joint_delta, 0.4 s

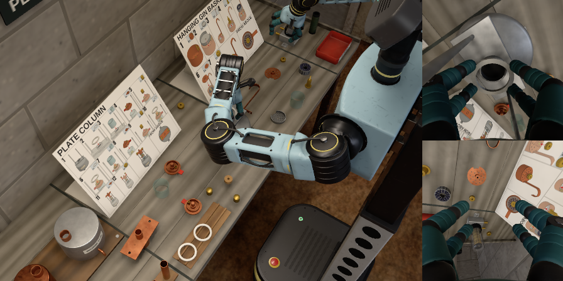R joints 45 77 -51 119 64 -79 21, 469 -352 244, 32 -9 -94, 90 34 27, 58, tips 19 -37 131, 19 37 131, -19 37 131, -19 -37 131. L joints 69 14 -86 81 70 -85 37, 469 4 150, 0 0 -100, -86 51 0, 41, tips 19 29 130, 19 -29 131, -19 -29 131, -19 29 131. Torso joints 774. Base. Camera -19 843 1358, 32 -48 -82, -83 -56 0

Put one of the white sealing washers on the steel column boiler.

R500500500500500500500501t500500500i500501500m500500500r500499500 L491498495493492512497485t500494499i500510498m500512498r500489498 B500500500
